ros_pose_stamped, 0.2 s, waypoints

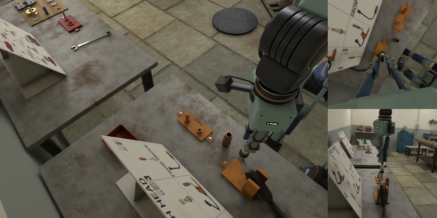R 529 -176 218, -1 2 -100, -84 -54 0, 21. Camera 812 -141 699, -38 -43 -82, -66 75 -8
pose: {position: {x: 0.5291, y: -0.1765, z: 0.2185}, orientation: {x: -0.876, y: 0.482, z: 0.008, w: 0.006}}
gripper: {position: 0.0215}

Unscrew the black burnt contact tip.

pose: {position: {x: 0.5287, y: -0.1773, z: 0.2176}, orientation: {x: -0.737, y: 0.676, z: 0.011, w: 0.003}}
